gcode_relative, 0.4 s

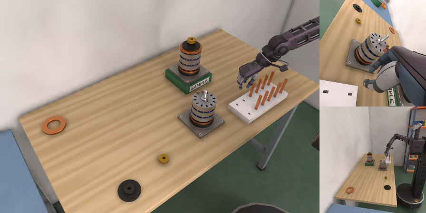R 459 -86 165, 3 2 -100, 39 92 3, 9, tips 12 24 104, 13 55 106, 6 37 62, -8 33 55, -18 33 50. Base. Camera 19 681 891, 56 -42 -72, -60 -80 0

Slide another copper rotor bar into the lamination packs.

G91 G1 X-38.3 Y-52.4 Z-25.4 A-0.8 B0.6 C18.0 S8.4
